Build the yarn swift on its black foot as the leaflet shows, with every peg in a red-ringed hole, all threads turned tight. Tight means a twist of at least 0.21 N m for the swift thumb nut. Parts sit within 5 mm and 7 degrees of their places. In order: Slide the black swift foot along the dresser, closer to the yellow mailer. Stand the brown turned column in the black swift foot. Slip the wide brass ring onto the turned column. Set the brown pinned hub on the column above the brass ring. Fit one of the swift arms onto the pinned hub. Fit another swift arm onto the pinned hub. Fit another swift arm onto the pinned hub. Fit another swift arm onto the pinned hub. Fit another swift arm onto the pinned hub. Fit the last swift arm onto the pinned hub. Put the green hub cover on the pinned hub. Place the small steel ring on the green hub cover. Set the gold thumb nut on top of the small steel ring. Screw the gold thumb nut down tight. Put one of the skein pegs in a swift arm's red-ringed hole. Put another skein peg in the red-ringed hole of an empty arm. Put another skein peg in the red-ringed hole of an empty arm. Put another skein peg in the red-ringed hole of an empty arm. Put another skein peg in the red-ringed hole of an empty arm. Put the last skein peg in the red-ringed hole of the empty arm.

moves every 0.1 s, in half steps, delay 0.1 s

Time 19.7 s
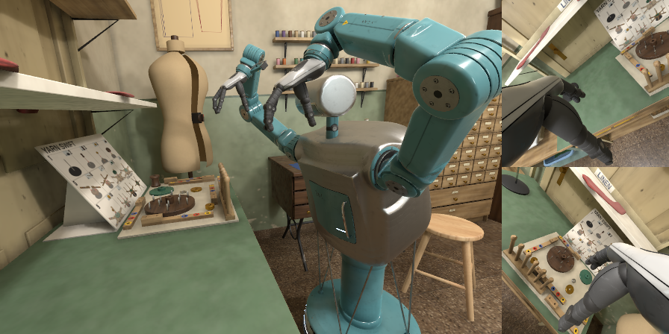C513 R483500479500600500408500460096t515488623i521606624m504606625e500501541 L523510387500600500592500540096t515512623i521394624m504394625e577494339

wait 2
R500502500
L500502500
Re502496504 Le502494498
hold
R500500500e504492508 L500500500e506490498
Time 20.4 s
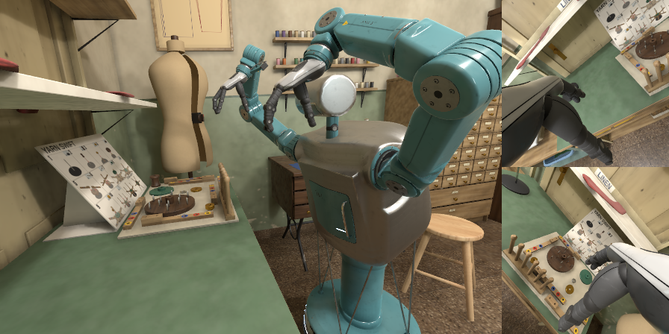C513 R483500479500600500408500460096t515488623i521606624m504606625e500501542 L523510387500600500592500540096t515512623i521394624m504394625e577493339

Re504492510 Le506490496
Re504490512 Le506488496
Re504490512 Le506488496
Re506488512 Le508486496
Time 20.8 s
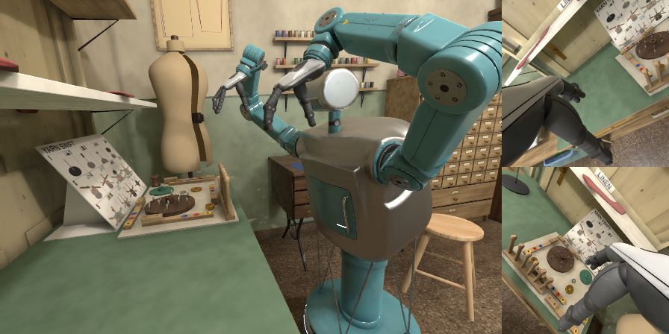C513 R483500479500600500408500460096t515488623i521606624m504606625e501499544 L523510387500600500592500540096t515512623i521394624m504394625e578491338

Re506488512 Le508484496
R500502500e506486514 Le510482496
Re508486514 Le510482496
Re508484514 Le510482496
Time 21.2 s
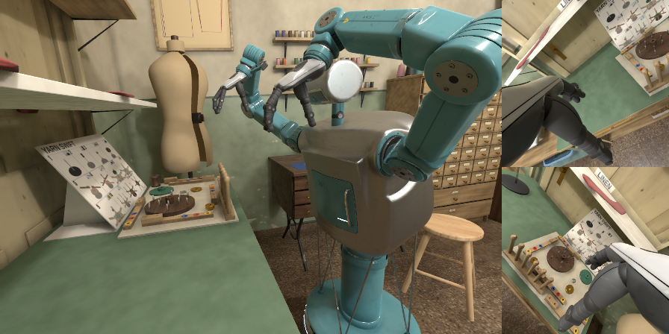C513 R483500479500600500408500460096t515488623i521606624m504606625e502497546 L523510387500600500592500540096t515512623i521394624m504394625e580488337

Re509482516 Le510480496
Re511480516 Le510476496
Re511480516 L500502500e510476496
Re511478516 Le510476498
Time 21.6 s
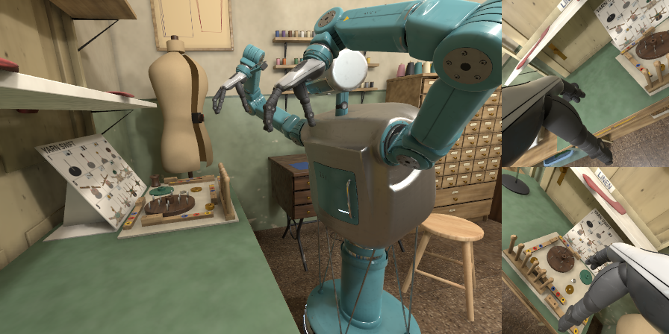C513 R483500479500600500408500460096t515488623i521606624m504606625e505492550 L523510387500600500592500540096t515512623i521394624m504394625e582482336

Re513478516 Le510474498
Re513476516 Le510474498
Re513474516 Le510474498
Re513474516 Le510472498
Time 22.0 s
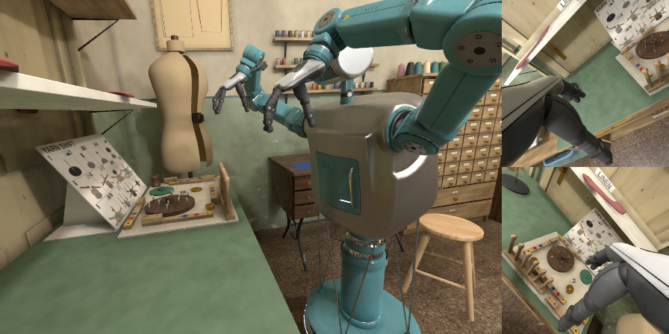C513 R483500479500600500408500460096t515488623i521606624m504606625e507488553 L523510387500600500592500540096t515512623i521394624m504394625e584478336

Re513474516 Le508472500
Re512474514 Le508472500
Re512474512 Le506474500
Re510476512 Le506476500
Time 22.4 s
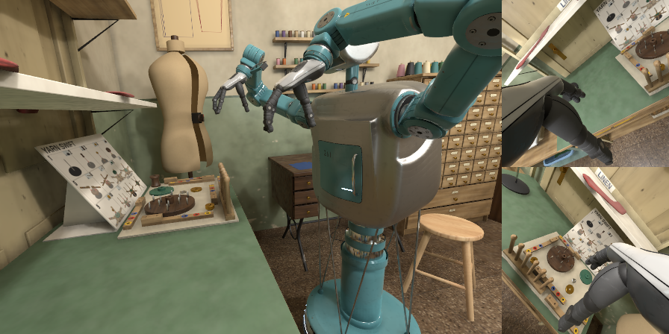C513 R483500479500600500408500460096t515488623i521606624m504606625e510481556 L523510387500600500592500540096t515512623i521394624m504394625e586471336

Re510476510 Le504476500
Re510474510 Le504476500
Re510474510 Le504476500
Re508476510 Le504476500
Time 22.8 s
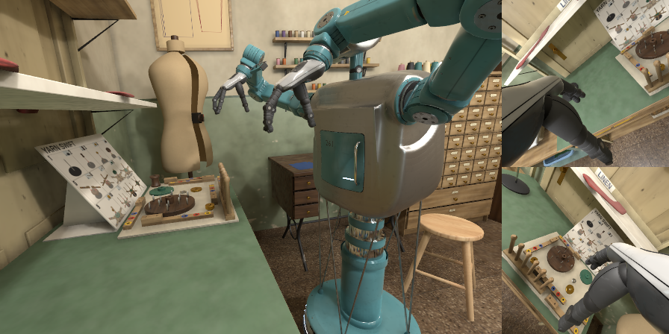C513 R483500479500600500408500460096t515488623i521606624m504606625e512477558 L523510387500600500592500540096t515512623i521394624m504394625e587467336

Re508474510 Le504474500
Re510470510 Le502474500
Re510468510 Le502474502
Re508472508 Le502474502
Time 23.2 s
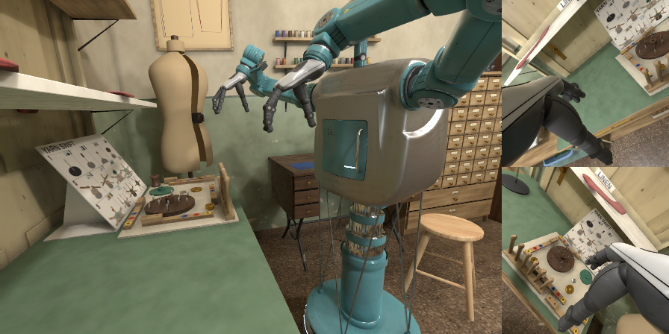C513 R483500479500600500408500460096t515488623i521606624m504606625e513471560 L523510387500600500592500540096t515512623i521394624m504394625e587461336

Re508474506 Le500474502
Re508472506 Le500476502
Re506474506 L502498502e500480502
Re504476504 Le500482500
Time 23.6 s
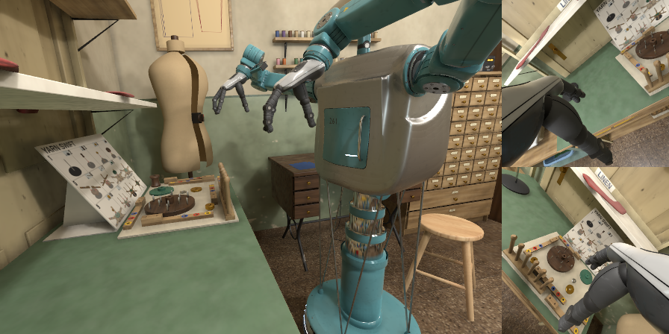C513 R483500479500600500408500460096t515488623i521606624m504606625e515465561 L523510387500600500592500540096t515512623i521394624m504394625e588456336

Re504474504 Le500478502
Re506472504 Le500476500
Re504472504 Le498480502
R500498500e504470504 Le498478502
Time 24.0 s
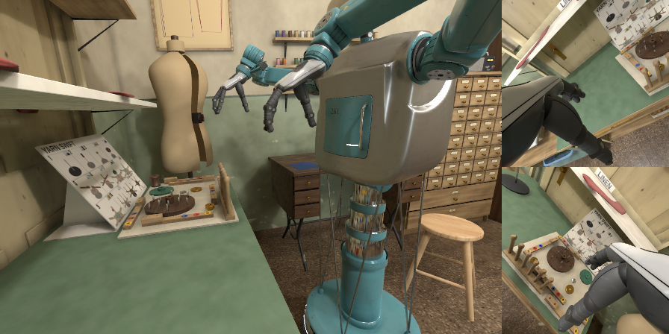C513 R483500479500600500408500460096t515488623i521606624m504606625e516459562 L523510387500600500592500540096t515512623i521394624m504394625e587452337

Re504470502 Le498478502
Re504472502 Le498480502
Re502476502 Le498482502
Re500474500 Le498480502
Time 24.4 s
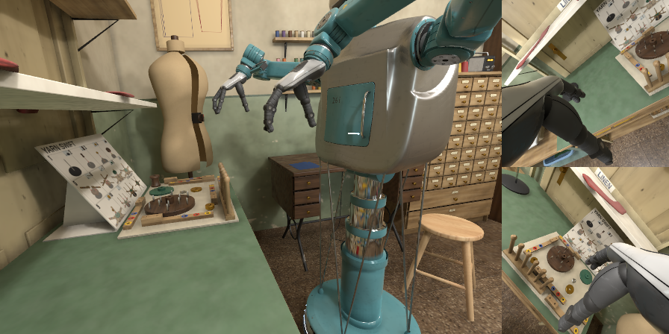C513 R483500479500600500408500460096t515488623i521606624m504606625e517453562 L523510387500600500592500540096t515512623i521394624m504394625e587447337

Re502470500 Le496480502
Re502472500 Le496482502
R502500502e502478500 L500500500e498484502
Re502482500 L500498500e498486502
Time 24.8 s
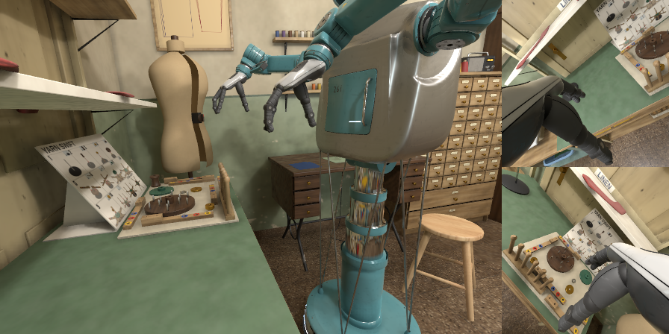C513 R483500479500600500408500460096t515488623i521606624m504606625e517447562 L523510387500600500592500540096t515512623i521394624m504394625e586443338

R500498500e500484500 Le500488502
Re500486498 Le498490502
Re500488500 Le498492502
Re500488500 Le498492502
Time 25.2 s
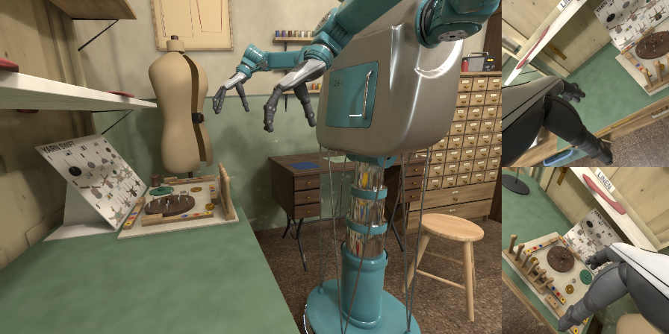C513 R483500479500600500408500460096t515488623i521606624m504606625e517443562 L523510387500600500592500540096t515512623i521394624m504394625e585440338

hold
Re500494500 Le500496500
hold
hold
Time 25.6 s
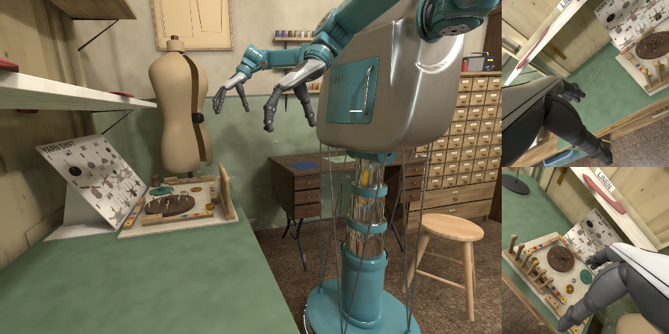C513 R483500479500600500408500460096t515488623i521606624m504606625e517442561 L523510387500600500592500540096t515512623i521394624m504394625e585439339

hold
hold
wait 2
R502502498500502498500
R504506496498504496500
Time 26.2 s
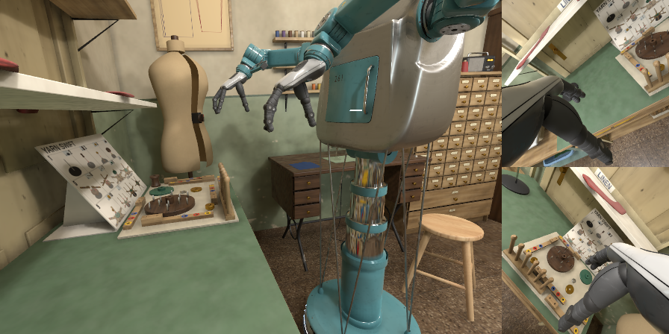C513 R483500479500600500408500460096t515488623i521606624m504606625e517442561 L523510387500600500592500540096t515512623i521394624m504394625e585439339

R506512492498504496500
R506516490496506494500
R510520488496508492500e492518492 Le500500498
R512524486494510490500e492526492
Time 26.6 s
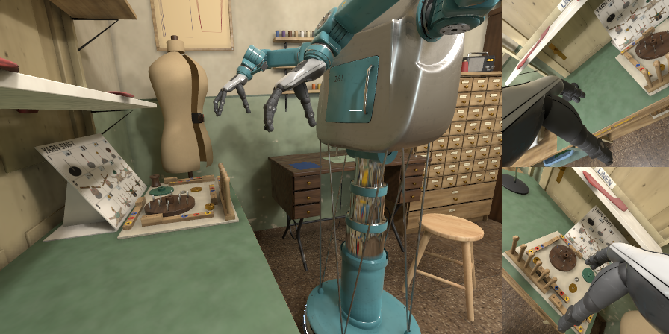C513 R484502478503600498407502463096t515488623i521606624m504606625e516442560 L523510387500600500592500540096t515512623i521394624m504394625e585439339

R514528486494512490500e490524486
R515532483494514488500e490530488
R519534479492516486500e490534486
R523538477491518484500e489538484
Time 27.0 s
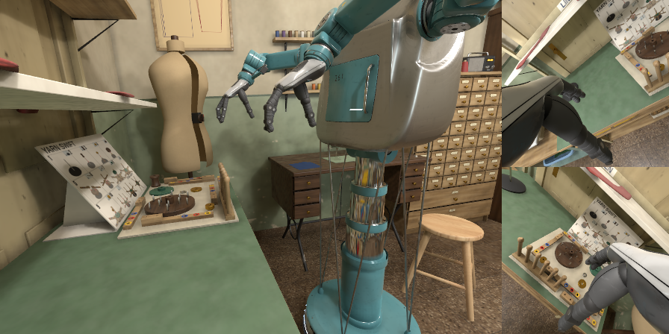C513 R487508474511599493405508471096t515488623i521606624m504606625e514448558 L523510387500600500592500540096t515512623i521394624m504394625e585439339

R527542477489520482500e491540482
R529544475489522480500e493548484
R531546475489526478500e495552484
R535550475487528476500e499556484
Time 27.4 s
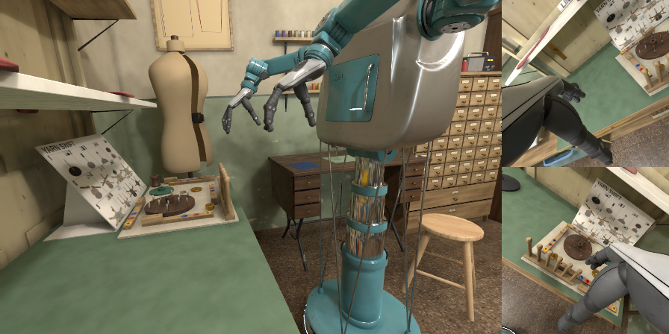C513 R493516469522596484403519484096t515488623i521606624m504606625e512457554 L523510387500600500592500540096t515512623i521394624m504394625e585439339

R537552477487532476500e506560486
R541552479489534474500e510564486
R543554481489536472500e516568485
R544556485491540472500e524572491
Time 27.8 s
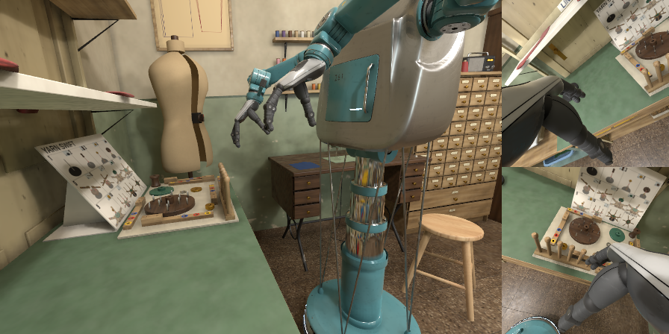C513 R501527463533589469407536504096t515488623i521606624m504606625e513469550 L523510387500600500592500540096t515512623i521394624m504394625e585439339

R546556489491542470500e532574493
R548556492493546468500e540576497
R550558498495550468500e546574499
R552558504497552468500e554568502
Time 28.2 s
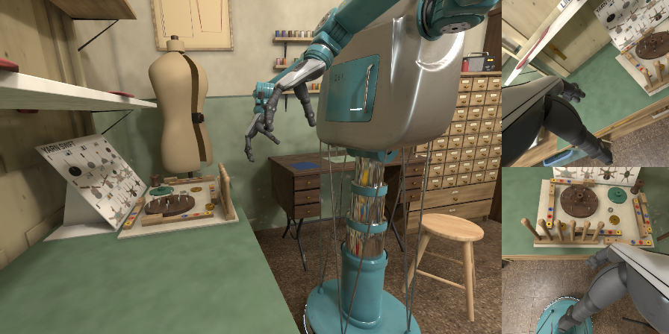C513 R511538460540579452422556528096t515488623i521606624m504606625e519485549 L523510387500600500592500540096t515512623i521394624m504394625e585439339

R552560512499552468500e562566506
R553560518503554466500e568562508
R555560526507556466500e572556510
R555560532509558468500e578550512
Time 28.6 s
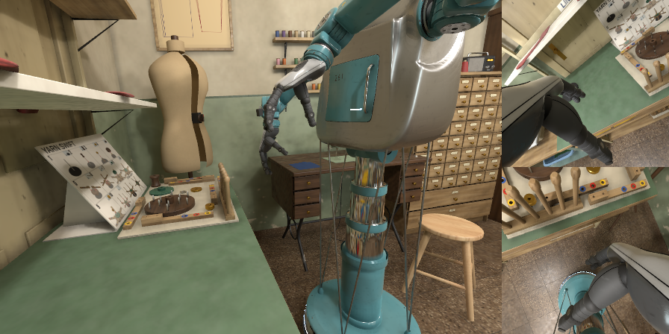C513 R522551462536569437454572552096t515488623i521606624m504606625e532499550 L523510387500600500592500540096t515512623i521394624m504394625e585439338

R557560540513558468500e582542513
R560558548515558468500e587534515
R564556556519556469500e587528517
R566554562523554471500e587520517
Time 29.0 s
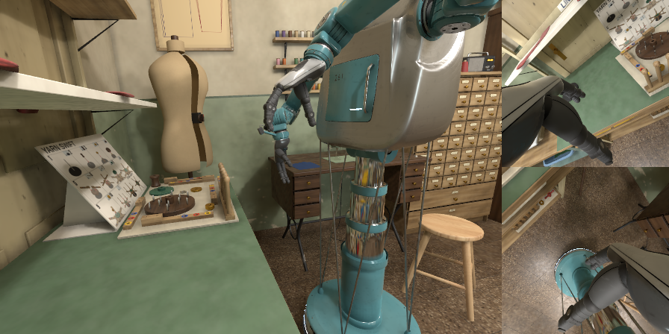C513 R534563470523567430499573569096t515488623i521606624m504606625e549508553 L523510387500600500592500540096t515512623i521394624m504394625e585439338

R568550566525554471500e587512515
R568546568525552473500e585504515
R570540572527548475500e581498515
R570534572529544477500e575494516
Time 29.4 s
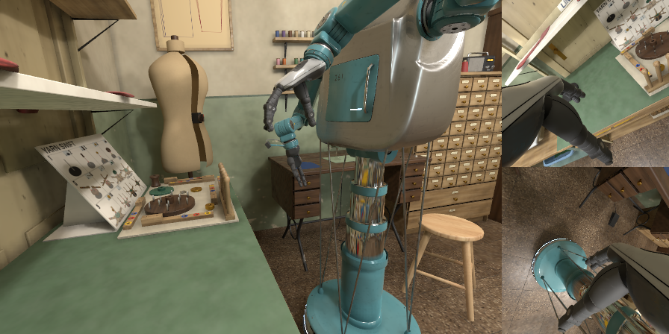C513 R548574484511575435542556572096t515488623i521606624m504606625e568511556 L523510387500600500592500540096t515512623i521394624m504394625e585439338

R570528572529542479500e570490514
R568524570529538479500e566486514
R566518568527534481500e560484512
R562512564525530483500e554482510
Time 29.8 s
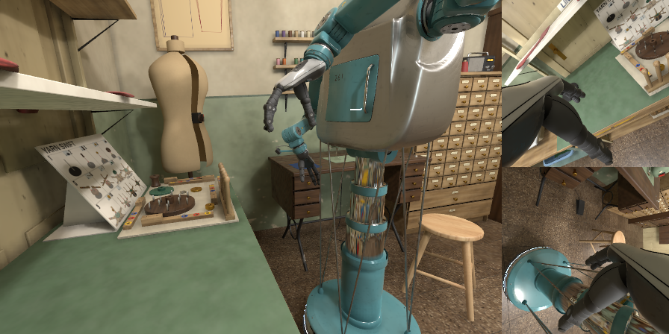C513 R562581500506586449571532563096t515488623i521606624m504606625e583509560 L523510387500600500592500540096t515512623i521394624m504394625e585439338

R556508558526526485500e546482509
R550506550524522487500e538482507
R543504545520520489500e534484507
R537500537516516491500e528486505
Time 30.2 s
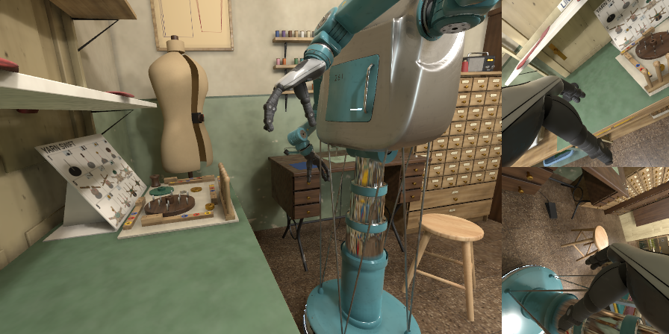C513 R574583513507593464585513551096t515488623i521606624m504606625e593505562 L523510387500600500592500540096t515512623i521394624m504394625e585439338

R529498529512512494500e520488503
R519498519508506496500e514492502
R508500510506504498500e506498500
R504500504
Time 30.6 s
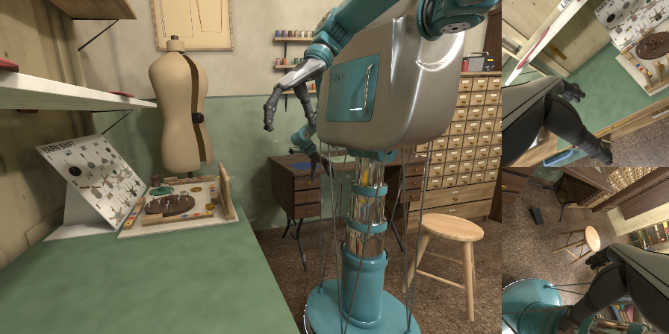C513 R581583520509596472590504544096t515488623i521606624m504606625e598502563 L523510387500600500592500540096t515512623i521394624m504394625e585439339

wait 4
Li501500500
Li502500500m501500500
Li502500500m502500500
hold
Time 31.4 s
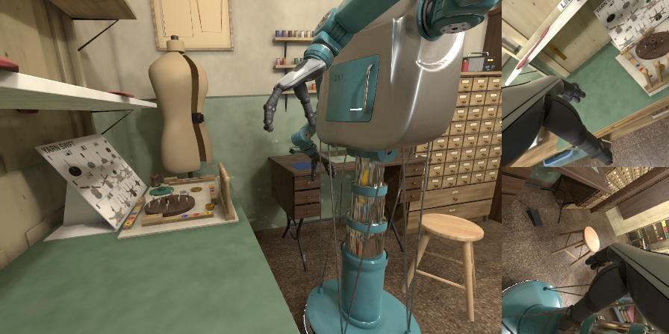C513 R581583520509596473590504543096t515488623i521606624m504606625e598502563 L523510387500600500592500540096t515512623i523395624m505394625e585439339

hold
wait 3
B504500497
B513500489
B525500479
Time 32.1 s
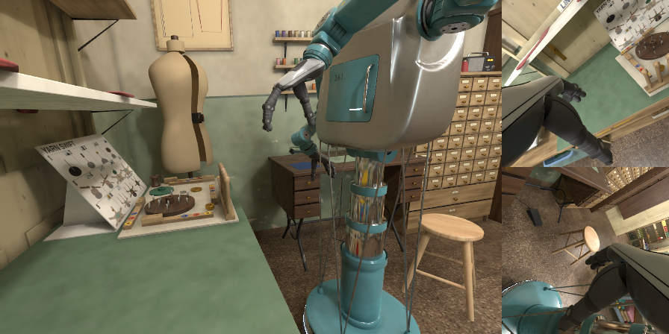C513 R581583520508596473590504542096t515488623i521606624m504606625e598502563 L522509387500600500592500539096t515512623i523394624m506394625e584439338

B537500469
B547500460
B555500454
B560499450
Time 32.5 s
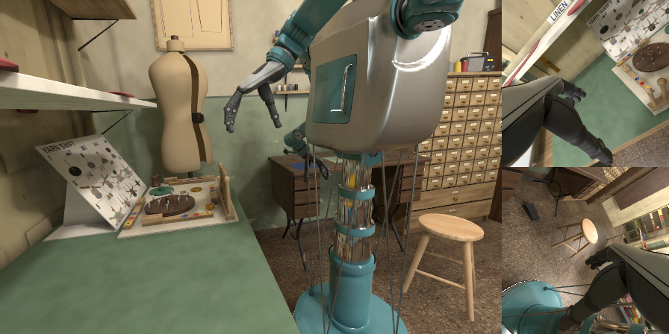C513 R571583515506596472594504533096t515488623i521606624m504606625e593502557 L498510390500600500596500529096t515512623i523394624m506394625e559439335

B562499448
B561499448
B557499451
B551499456
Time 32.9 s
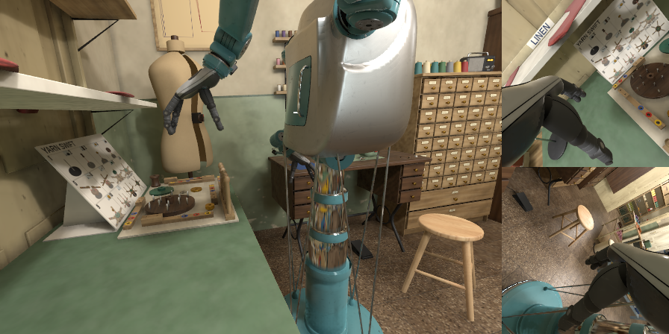C513 R554583511501596472598504517096t515488623i521606624m504606625e583502548 L462510399500600500599500514096t515512623i523394624m506394625e514439335

B544500462
B534500471
B522500481
B509500491
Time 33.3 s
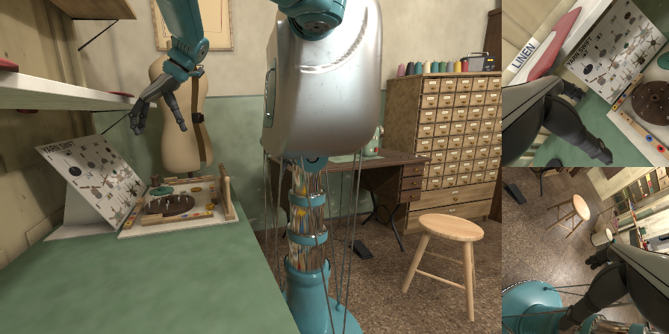C513 R542583509499596472600503507096t515488623i521606624m504606625e575502543 L439510408500600500600500503096t515512623i523394624m506394625e481439339

hold
hold
hold
hold
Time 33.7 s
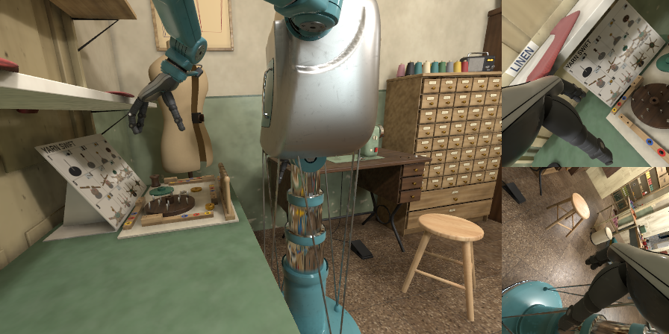C513 R543583509498596472600504506096t515488623i521606624m504606625e574502543 L439509409500600500600500502096t515512623i523394624m506394625e477439340

hold
hold
hold
Re500500500 Le502520494
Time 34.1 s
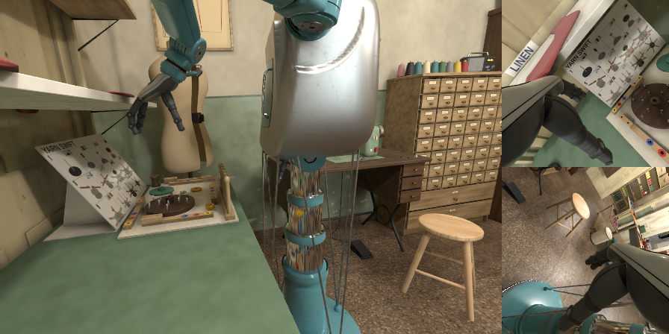C513 R542583509498596472600504506096t515488623i521606624m504606625e574502543 L438510409500600500600500502096t515512623i523394624m506394625e477439340

Le504544490
Le506558488
Le508564490
Le508560494
